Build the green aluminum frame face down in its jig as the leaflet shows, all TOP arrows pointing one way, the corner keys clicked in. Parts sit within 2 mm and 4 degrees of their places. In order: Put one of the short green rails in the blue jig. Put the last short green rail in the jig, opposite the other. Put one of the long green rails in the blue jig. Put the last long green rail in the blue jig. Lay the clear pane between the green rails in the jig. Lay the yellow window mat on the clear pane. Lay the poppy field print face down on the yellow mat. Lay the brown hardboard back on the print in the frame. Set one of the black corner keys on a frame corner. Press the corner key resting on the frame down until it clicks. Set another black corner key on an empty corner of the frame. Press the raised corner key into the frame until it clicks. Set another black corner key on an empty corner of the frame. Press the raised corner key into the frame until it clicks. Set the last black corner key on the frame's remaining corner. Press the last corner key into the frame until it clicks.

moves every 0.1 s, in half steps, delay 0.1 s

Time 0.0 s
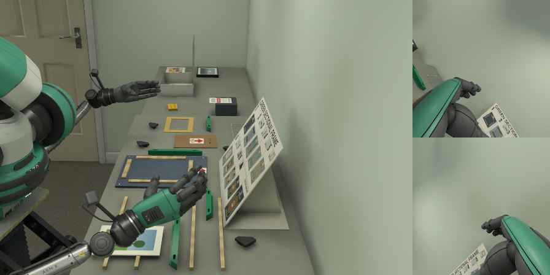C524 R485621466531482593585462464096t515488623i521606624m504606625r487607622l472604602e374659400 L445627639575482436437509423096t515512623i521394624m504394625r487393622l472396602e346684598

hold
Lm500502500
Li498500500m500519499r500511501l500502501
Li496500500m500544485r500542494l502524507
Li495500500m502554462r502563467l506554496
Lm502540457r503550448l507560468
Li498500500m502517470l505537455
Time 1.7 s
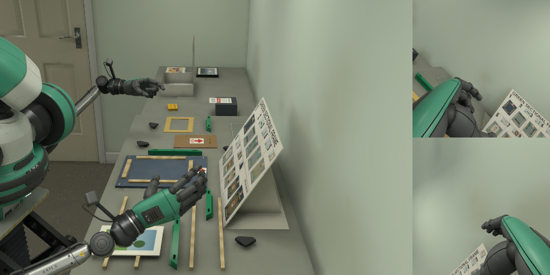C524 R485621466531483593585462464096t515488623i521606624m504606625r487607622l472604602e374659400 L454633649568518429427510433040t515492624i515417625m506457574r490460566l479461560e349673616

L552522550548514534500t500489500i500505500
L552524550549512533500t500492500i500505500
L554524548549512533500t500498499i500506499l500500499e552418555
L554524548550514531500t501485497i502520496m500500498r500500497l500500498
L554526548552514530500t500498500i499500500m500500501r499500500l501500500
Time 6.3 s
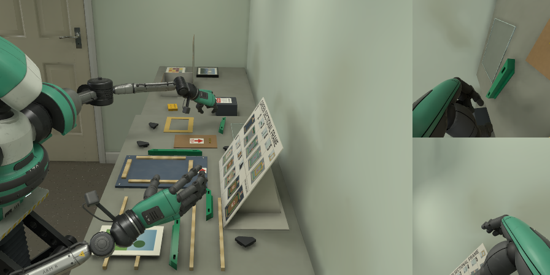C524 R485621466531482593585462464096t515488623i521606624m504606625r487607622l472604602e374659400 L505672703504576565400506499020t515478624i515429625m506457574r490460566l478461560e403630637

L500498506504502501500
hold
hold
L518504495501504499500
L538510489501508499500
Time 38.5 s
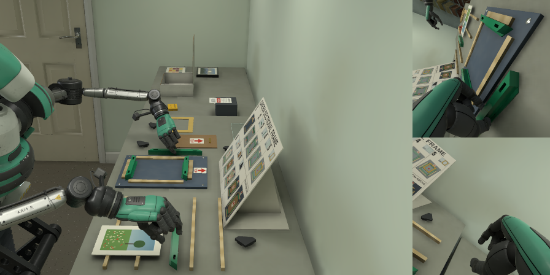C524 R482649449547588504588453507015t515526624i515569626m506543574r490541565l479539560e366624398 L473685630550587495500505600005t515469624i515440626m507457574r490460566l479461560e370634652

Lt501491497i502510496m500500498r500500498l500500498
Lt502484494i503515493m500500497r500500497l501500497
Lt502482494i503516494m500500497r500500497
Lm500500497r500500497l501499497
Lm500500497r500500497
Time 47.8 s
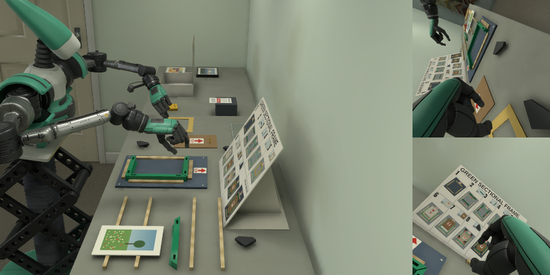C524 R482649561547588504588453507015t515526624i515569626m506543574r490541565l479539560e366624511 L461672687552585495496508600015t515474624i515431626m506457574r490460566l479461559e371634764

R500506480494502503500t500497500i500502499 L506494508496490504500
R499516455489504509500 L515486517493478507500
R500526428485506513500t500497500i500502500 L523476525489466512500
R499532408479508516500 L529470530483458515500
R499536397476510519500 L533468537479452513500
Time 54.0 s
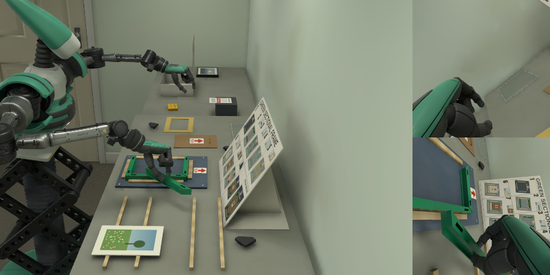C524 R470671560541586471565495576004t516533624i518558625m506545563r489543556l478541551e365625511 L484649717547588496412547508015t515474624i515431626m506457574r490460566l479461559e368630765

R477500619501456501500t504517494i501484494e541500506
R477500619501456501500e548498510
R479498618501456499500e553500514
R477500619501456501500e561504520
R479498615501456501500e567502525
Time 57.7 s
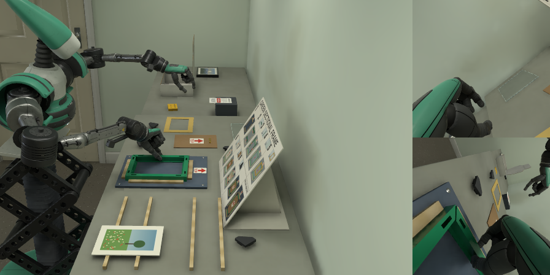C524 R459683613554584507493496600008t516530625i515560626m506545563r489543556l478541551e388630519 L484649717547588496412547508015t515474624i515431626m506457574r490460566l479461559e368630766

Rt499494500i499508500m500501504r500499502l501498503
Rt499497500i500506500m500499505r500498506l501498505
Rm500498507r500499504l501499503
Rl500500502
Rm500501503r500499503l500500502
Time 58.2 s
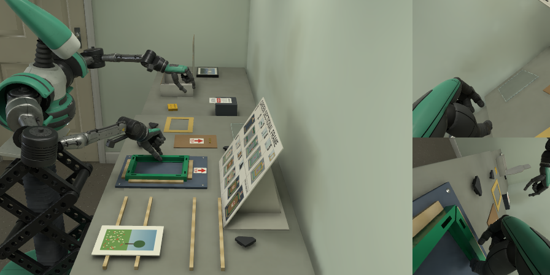C524 R459683613554584507493496600016t515525625i515568626m507544570r490541561l479539555e388630519 L484649717547588496412547508015t515474624i515431626m506457574r490460566l479461559e368630766

Rm500500502
Rm500500502r500499503
Rr500500502l501500502
Rm500500502
Rr500501502
R500496500l500500501
R499478499
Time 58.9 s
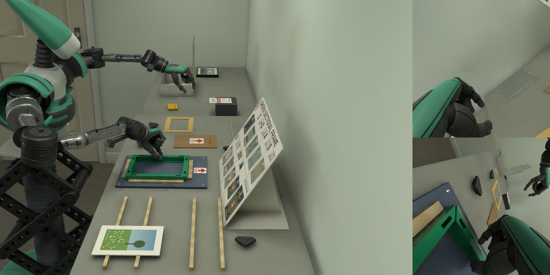C524 R459683613554584507493496600016t515525625i515568626m507544574r490540566l479539559e388630519 L484649717547588496412547508015t515474624i515431626m506457574r490460566l479461559e368630765

R497458500
R499452501
R500460500e500480497
R500478500e500486500
R500492500
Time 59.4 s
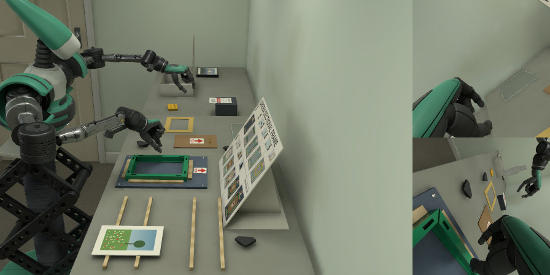C524 R459673613555584507493496600016t515525625i515568626m507544574r490540566l478539560e387627518 L484650717547588496412547508015t515474624i515431626m506457574r490460566l479461559e368630766

L500498500
hold
R500502500
R500516500
R500530500
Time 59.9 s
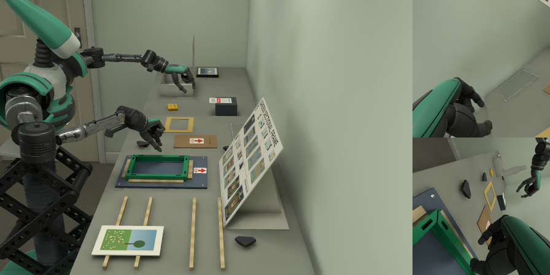C524 R459673613554584507493496600016t515525625i515568626m507544574r490540566l478539560e387627518 L484650717547588496412547508015t515474624i515431626m506457574r490460566l479461559e368629765

R499534499
R499532499
R501528499
R500520500
R500510500
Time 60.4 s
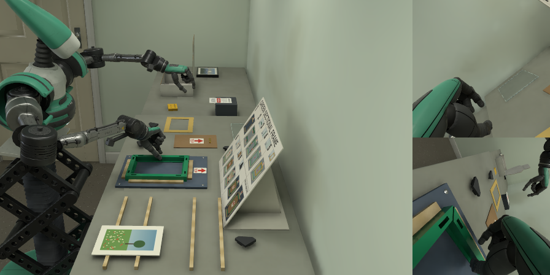C524 R459682613554584507493496600016t515525625i515568626m507544574r490540566l478539560e387629519 L484649717547588496412547508015t515474624i515431626m506457574r490460566l479461559e368629765

hold
hold
Rt500503500i500496500
Rt500506500i500494500
R500500500i500493500
Rt500505500i501493500
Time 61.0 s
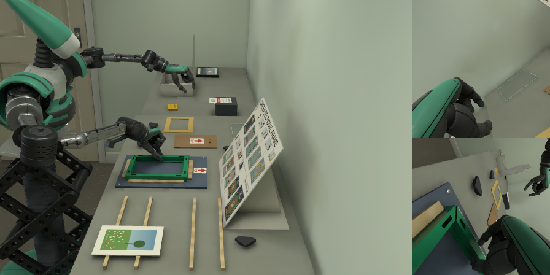C524 R459683613554584507493496600008t515530625i515563626m507544574r490540566l478539560e388630519 L484649717547588496412547508015t515474624i515431626m506457574r490460566l479461559e368629765

Rt500505500i501493500
Rt500502500i501493500
Rt500504499i501494498r500500499
Rt501511496i502489495m500500497r500500497l501500498
Rt501518494i502484493
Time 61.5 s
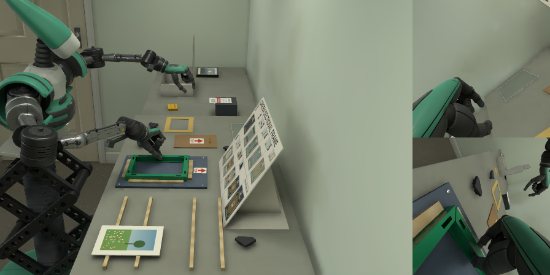C524 R459683613554584507493496600005t515531625i516558626m507544574r490540566l478539559e388630519 L484649717547588496412547508015t515474624i515431626m506457574r490460566l479461559e368629765

Rt501519493i502484493m500500497r500500497l501500497
Rt501518494i503483494m500500497r500500497
Rm500500497r500500497l501500497
Rm500500497r500500497
hold
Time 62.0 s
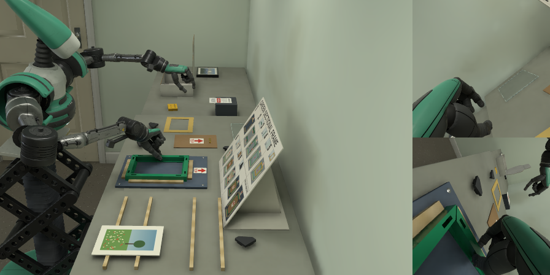C524 R459683613554584507493496600003t515533624i516558626m507544569r490540561l479539555e388630519 L484649717547588496412547508015t515474624i515431626m506457574r490460566l479461559e368629765

Ri503482493m500500497r500501497l500500498
hold
R497500500t502517494m500500497r500501497l500501498
hold
R497500500m500501498r500501498l500501499
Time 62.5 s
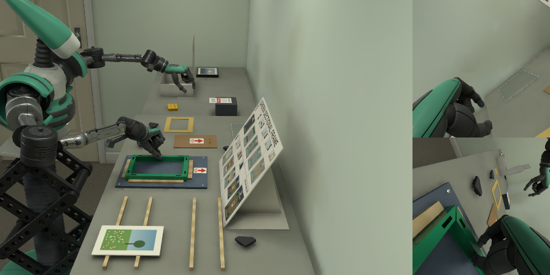C524 R459683613554584507493496600003t515533624i518558626m507544565r490541557l479540552e387630519 L484649717547588496412547508015t515474624i515431626m506457574r490460566l479461559e368629765

R496500502
hold
Rm500500499r499502499l500501499
hold
hold
Rt501508498i500491497r500499500
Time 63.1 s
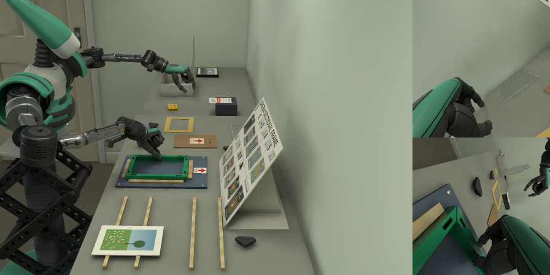C524 R459683613554584507493496600003t516533624i518558626m507545563r490543556l478541551e387630519 L484649717547588496412547508015t515474624i515431626m506457574r490460566l479461559e368629765

Rt501500500i500499500l500499501
Rt500499500i500501500
Rt500499500i501502500
Rt500499500i500502500
Rt500498500i500503500
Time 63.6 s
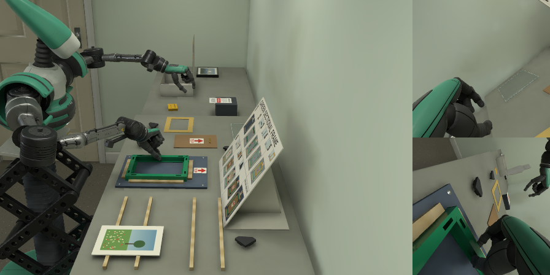C524 R459683613554584507493496600007t516530624i518560626m507545563r490542556l478540551e387630519 L484649717547588496412547508015t515474624i515431626m506457574r490460566l479461559e368629765

Rt500492499i499510499m500499505r500498502l501499502
Rt499493500i498508499m500499506r500499506l501499505
Rt499497500m500500506r500499505
Ri499501500m499500506
Rm499500505r500500502l500500502
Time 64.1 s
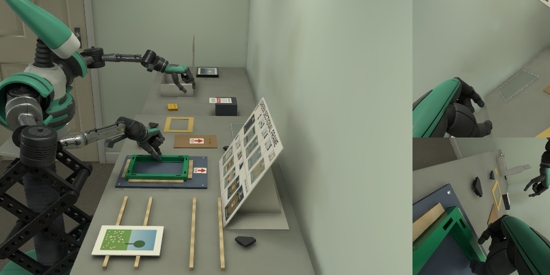C524 R459683613554584507493496600017t515524624i516569625m507544570r490541561l478539556e387630519 L484649717547588496412547508015t515474624i515431626m506457574r490460566l479461559e368629765

Rt500501500i499499500m500499503r500500502
Rm500500502r500500502l501500502
Rr500500502l501500502
Rr500500502
R500488500r500500502l500500501
R500466500
R500452500
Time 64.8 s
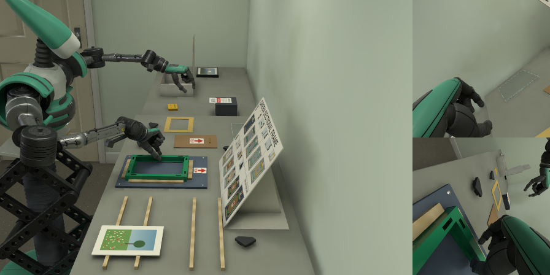C524 R459682613554584507493496600016t515525624i515569625m506543574r490541565l479539559e387630519 L484649717547588496412547508015t515474624i515431626m506457574r490460566l479461559e368629765

R500454500
R500468500
R500486500
R500496500
hold
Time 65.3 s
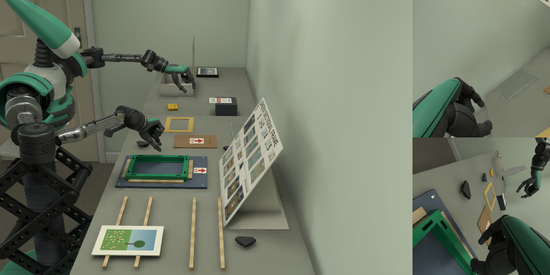C524 R459673613554584507493496600016t515525624i515569625m506543574r490541566l478539559e387627518 L484649717547588496412547508015t515474624i515431626m506457574r490460566l479461559e368629765

hold
Lt504499500i500497500m500500501
Lt527487498i500478500m499499514r500501505l500500502
Lt547467486i503451491m497471546r499491534l500501513
Lt546449469i507439478m496418543r494448553l492479540
Lt520441458i509452474m499399513r493404529l483436536
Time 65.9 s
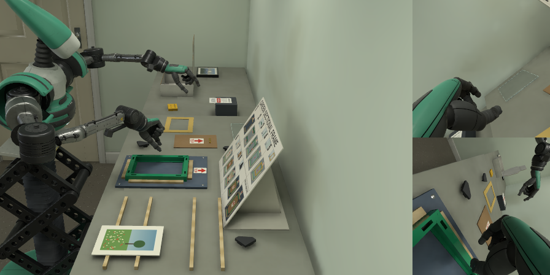C524 R459673613554584507493496600016t515525624i515569625m506543574r490541566l478539559e387627518 L484649717547588496412547508025t563444611i518383618m503425622r489449604l479460579e368629765

Lt493451462i509475482m501426485r494413499l481423513
Lt485473479i505490491r498452482l486443487
Lt491492496i503499498m501495495r500487491
Lt497504506i502506505m500526514r501507505l498495496
Lt493511513i502516514m500580512r503554517l503522513
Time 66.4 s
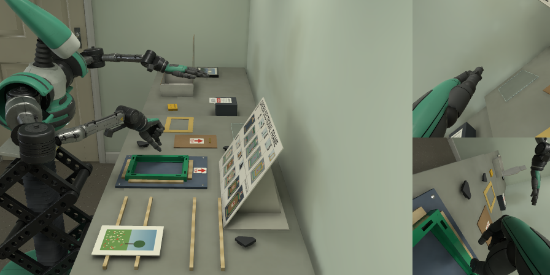C524 R459673613554584507493496600016t515525624i515569625m506543574r490541566l478539559e387627518 L484649717547588496412547508027t559398576i527359600m504354609r483362604l458382589e368629765

Lt484517516i502522516m501601471r506594490l514565508
Lt475517513i501524515m501573444r506584449l519578473
Lt477510506i501514508m501527451r503542440l514552453
Lt486505501i500507504m500503480r501506464l507515460
Lt494506495i500504502m500500493l502499484
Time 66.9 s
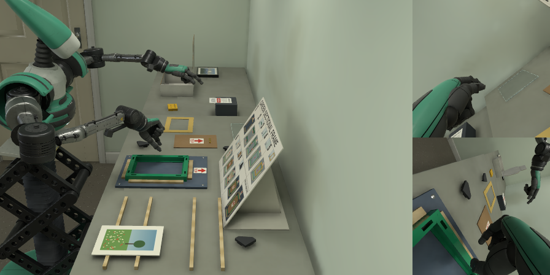C524 R459673613554584507493496600016t515525624i515569625m506543574r490541566l478539559e387627518 L484649717547588496412547508000t533413599i529387620m505461570r490463564l477464564e368629765

Lt502507498m500499495l501499495
Lt500503499m500499496 B502498500
Lt500503500 B508494500
Lt499502500 B516489500
B524483500
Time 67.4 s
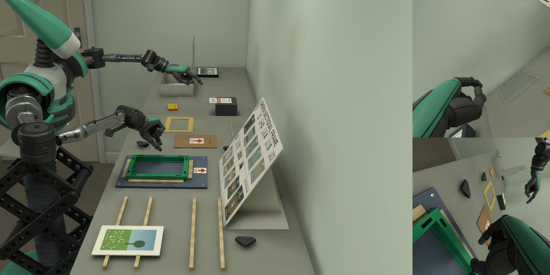C524 R460672612555583507493496600016t515525624i515569625m506543574r490541566l478539559e388627517 L485649716547588495412548508000t533421594i529390621m505460564r490462559l478463555e369629764

B531479500
B535476500
B536475500
B535475500
B532478500
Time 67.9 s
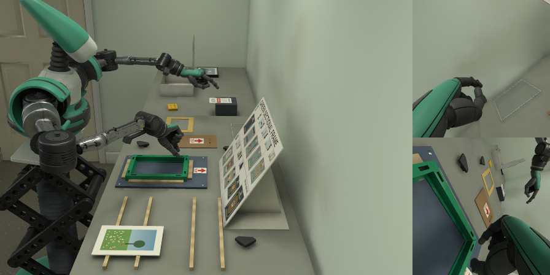C524 R480673598554584507493496600016t515525624i515569625m506543574r490541566l478539559e408627503 L506650702547588496412547508000t532422594i529390621m505460564r490462559l478463555e389629750

B527481500
B520486500
B512491500
hold
hold
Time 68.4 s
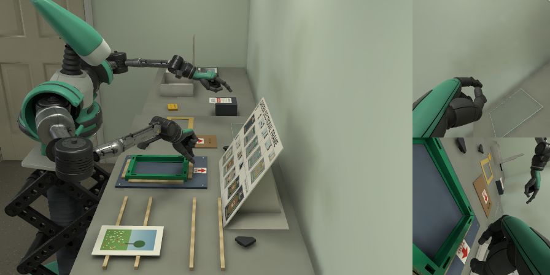C524 R490673591554584507493496600016t515525624i515569625m506543574r490541566l478539559e418627496 L516650694547588496412547508000t532422594i529390621m505460564r490462559l478463555e398629744

hold
hold
hold
hold
hold
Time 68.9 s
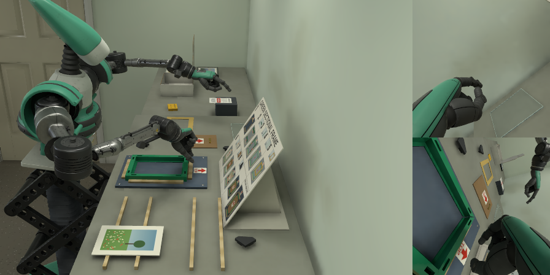C524 R489673591554584507493496600016t515525624i515569625m506543574r490541566l478539559e418627496 L515650695547588496412547508000t532422594i529390621m505460564r490462559l478463555e398629744

hold
hold
hold
R504494482503510503500 L518510492502490504500
R508488460506520508500 L538522486502478510500
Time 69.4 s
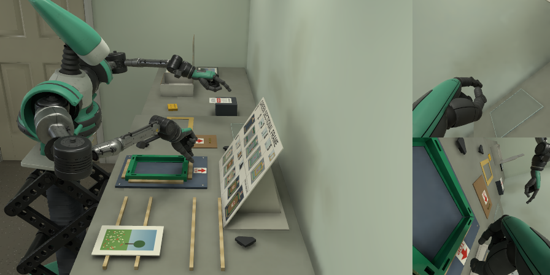C524 R489673591554584507494496600016t515525624i515569625m506543574r490541566l478539559e418627496 L515650695547588496412547507000t532422594i529390621m505460564r490462559l478463555e398629744

R513480437510530512500 L562534479499464516500
R516476419514540514500 L579544473498452520500
R516474405519546515500 L588552468496446521500
R516472399522548515500 L594554465495444523500e629534385
R516470402522548512500 L593554467493444521500e617510377
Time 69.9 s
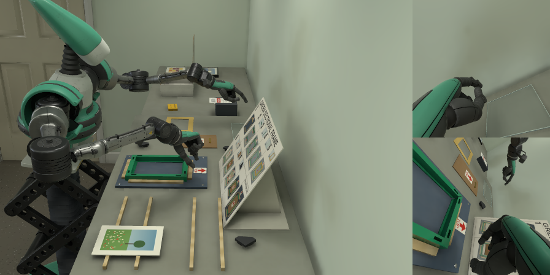C524 R493667571545590501529484594016t515525624i515569625m506543574r490541566l478539559e405626491 L534662689529595508409530470000t532422594i529390621m505460564r490462559l478463555e426647728

R515470406521546509500 L590552470493446519500e602492370
R515472406521548507500 L572562477493456516500
R516472399523550505500 L549572483496468510500
R514472398524550504500 L527566492497482503500
R513470399525550499500 L510548498499492499500
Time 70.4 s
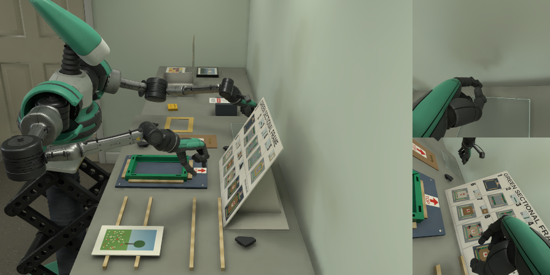C524 R498659541538593503572469562016t515525624i515569625m506543574r490541566l478539559e387623488 L552680682510599509425514435000t532422594i529390621m505460564r490462559l478463555e450647695

R513470399525550497500 L503528503
R513470399524550495500 L500510503500500500500
R513474405521546492500
R511478416517540491500e477504501 L500500500
R508484439513530493500 L500500500
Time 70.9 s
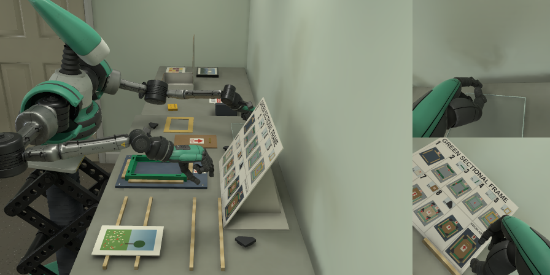C524 R502652517543590505587457522016t515525624i515569625m506543574r490541566l478539559e379622488 L553684683510599509426514435000t532422594i529390621m505460564r490462559l478463555e449648694

R506488459508522494500
R502494480
R500496494501504499500
hold
hold
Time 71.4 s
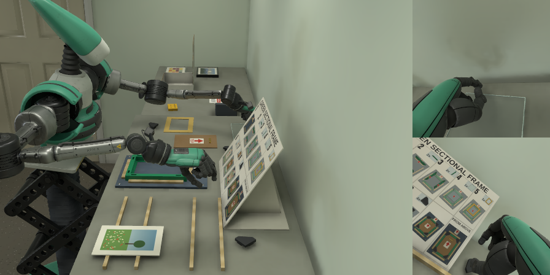C524 R503650510547588504588453507016t515525624i515569625m506543574r490541566l478539559e376622488 L553684683510599509426514435000t532422594i529390621m505460564r490462559l478463555e449648694

L500514492
L500528483
R500500500 L501532484
L498524490
L486516498
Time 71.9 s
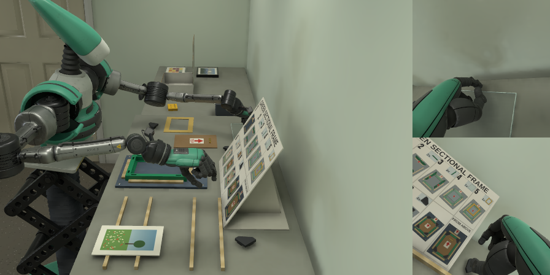C524 R503650510547588504588453508016t515525624i515569625m506543574r490541566l478539559e376622488 L553690680510599509426514435000t532422594i529390621m505460564r490462559l478463555e449650692

L475508501
L469502501
L465502499i499501500
L465502499
L466498501
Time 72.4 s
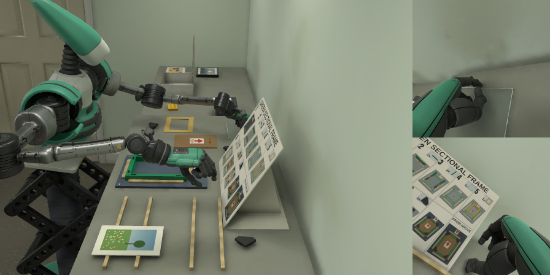C524 R503650510547588504588453508016t515525624i515569625m506543574r490541566l478539559e376622488 L546691680511599509426514435000t532422594i529389621m505460564r490462559l478463555e446654698

L477484501i499502501e492496520
L492466500i499502501
L501442499
L503428500
L503432500i501499500
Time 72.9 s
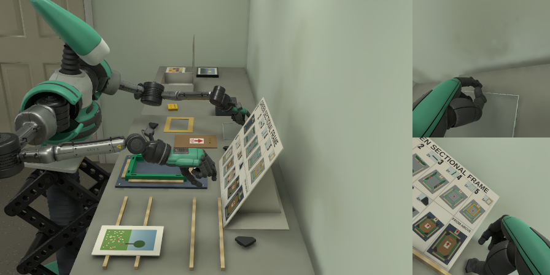C524 R503650510547588504588453508016t515525624i515569625m506543574r490541566l478539559e376622488 L542682680511599509426514435000t532422594i528391622m505460564r490462559l478463555e444653702

L501454499
L500476500
hold
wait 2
Lt500502502i499501500
Lt499515516i495501501m500499501
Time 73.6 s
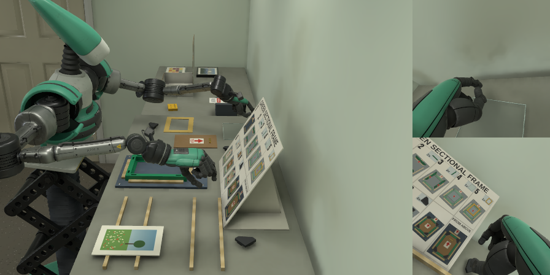C524 R503650510547588504588453508016t515525624i515569625m506543574r490541566l478539559e376622488 L542673680510599509426514435000t532422595i529390622m505460564r490462559l478463555e446649702

Lt494544530i491502502m501499505r500500502l500499501
Lt489571528i491503502m501498507r500498505l500499502
Lt486570513i492504502m501499506r500499504l501499502
Lt488548499i495503501m500498505r500499503l501500502
Lt493524495i497501500m500498504
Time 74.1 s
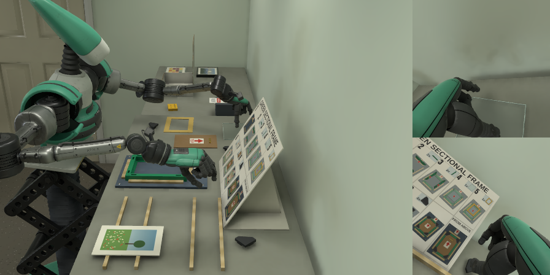C524 R503650510547588504588453508016t515525624i515569625m506543574r490541566l478539559e376622488 L542673680510599509426514435056t520497627i517394624m506458571r490461563l479462557e446649702

Lr500499502l500500501
Ll500499501
hold
Rt512506500i500504501m500500502r500499501 Lr500499501l501499501
Rt538523493i501533498m499508529r500499516l500499504
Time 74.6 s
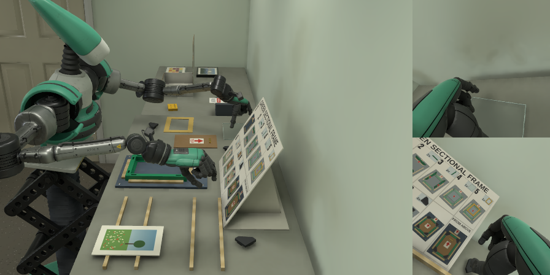C524 R503650510547588504588453508016t515525624i515569625m506543574r490541566l478539559e376622488 L542673680510599509426514435072t515513623i515394624m506456575r490460565l478461559e446649702

Rt550542479i503555487m497549551r497519544l498505526
Rt537555463i511563472m498594534r493569549l488538544
Rt503558456i508538478m499594500r493600515l485575526
Rt488540468i507515488r496578489l484572501
Rt490517486i503504496m501518487l489541485
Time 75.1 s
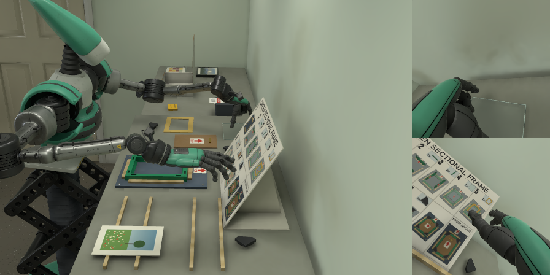C524 R503650510547588504588453508030t567593582i524638602m504639615r483623615l467594603e376622488 L542673680510599509426514435072t515513623i515394624m506456575r490460566l479461559e446649702

Rt495501501i502499501m501497502r500506495l498510493
Rt497492511i503493507m500457518r501483511l500495503
Rt490486516i503480516m501408501r504429514l504464514
Rt481481515i502476516m501405454r507402477l513428495
Rt479485509m500444439r506426444l515431462
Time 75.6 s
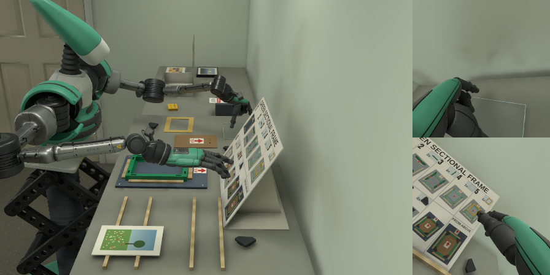C524 R503650510547588504588453508000t551592589i529626613m505573621r485589621l466593603e376622488 L542673680510599509426514435072t515513623i515394624m506456575r490460566l479461559e446649702

Rt485491504i500489505r503471448l504461452
Rt494498499l505493470
Rt499497501m500500496r500500494l504502490
Rr500501495l502501497
Rt500497501
